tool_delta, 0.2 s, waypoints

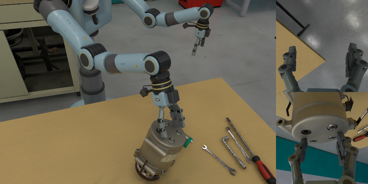R 120 591 489, 25 87 -43, 69 16 71, 67. L 348 675 1152, -2 100 1, 47 0 88, 104. Camera 824, 1 65 76, 100 -1 0

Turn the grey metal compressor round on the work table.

R513507508487507477499 L499499501500500500500
